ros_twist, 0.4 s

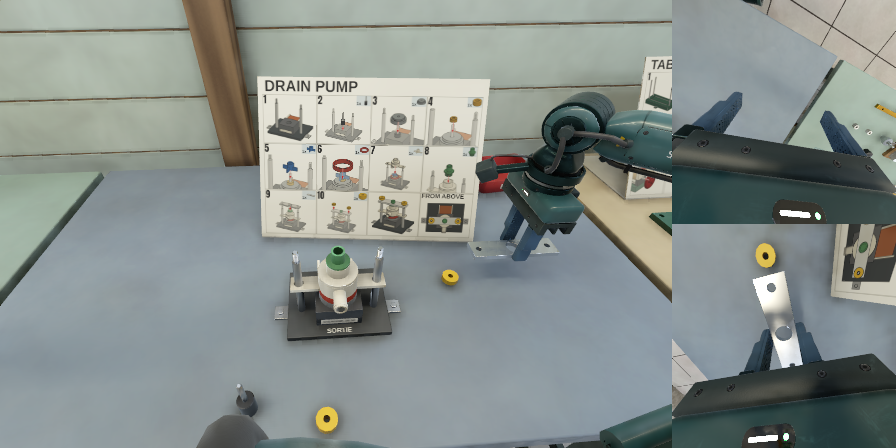R 395 -406 881, 0 1 -100, 98 -20 0, 33. L 401 348 1014, 0 0 -100, 0 100 0, 110. Base. Head -16 42. Camera 110 -23 1264, 72 -20 -67, -27 -96 0

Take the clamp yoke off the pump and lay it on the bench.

right_twist: {linear: {x: -0.003, y: -0.065, z: -0.145}, angular: {x: 0.00, y: 0.00, z: 0.00}}
right_gripper: {position: 0.000}
left_twist: {linear: {x: 0.000, y: 0.000, z: 0.000}, angular: {x: 0.00, y: 0.00, z: 0.00}}
left_gripper: {position: 0.110}
cmd_vel: {linear: {x: 0.000, y: 0.000}, angular: {z: 0.000}}
head: {pan: 0.00, tilt: 0.00}
